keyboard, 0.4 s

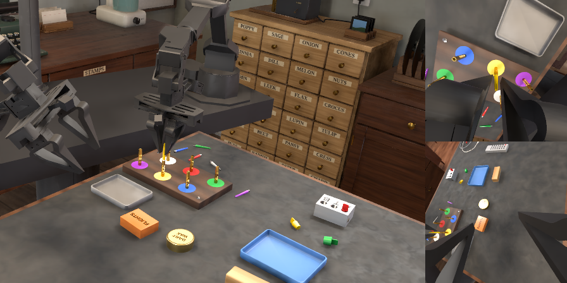R -163 394 748, 64 77 1, -17 15 -97, 66. L -53 510 1034, 0 100 0, -87 0 49, 13. Camera 597, 4 42 90, 100 -10 0

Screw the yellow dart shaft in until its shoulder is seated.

L> q1 x6
